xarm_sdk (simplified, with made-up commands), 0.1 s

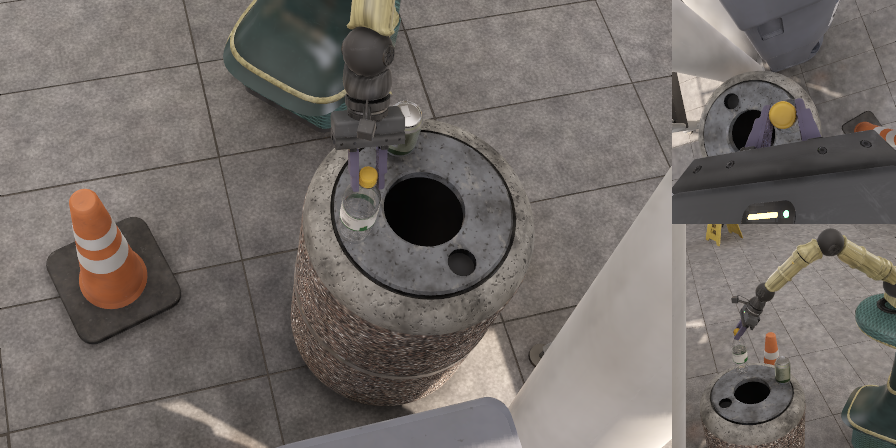R 592 430 863, 44 36 -82, 64 -77 0, 31. Camera 1252 637 2164, -40 -15 -91, -51 86 8
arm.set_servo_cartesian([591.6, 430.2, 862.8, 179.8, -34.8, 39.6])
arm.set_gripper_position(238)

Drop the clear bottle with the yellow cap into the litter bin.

arm.set_servo_cartesian([589.7, 431.4, 871.3, 179.8, -34.9, 39.6])
arm.set_gripper_position(162)
